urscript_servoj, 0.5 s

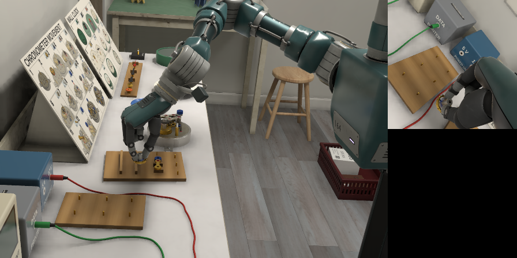R joints 111 37 -112 112 64 -54 68, 559 -24 110, 5 2 -100, 95 32 6, 2, tips 14 33 124, 18 55 126, 6 45 63, -10 43 56, -22 42 50. Torso joints 643. Camera 600 920 623, -15 -89 -43, -99 13 8
servoj([1.9346, 0.6539, -1.9614, 1.9539, 1.1115, -0.9503, 1.1919])
rq_move(249)
set_thumb([0.014, 0.033, 0.124])
set_index([0.018, 0.055, 0.126])
set_middle([0.006, 0.045, 0.063])
set_ring([-0.010, 0.043, 0.056])
set_little([-0.022, 0.042, 0.050])
set_torso([0.643])

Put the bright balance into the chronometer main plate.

servoj([2.0151, 1.0175, -2.0271, 2.1623, 1.1345, -0.9402, 1.0016])
rq_move(254)
set_thumb([0.016, 0.048, 0.120])
set_index([0.018, 0.041, 0.120])
set_middle([0.006, 0.045, 0.064])
set_little([-0.021, 0.041, 0.051])
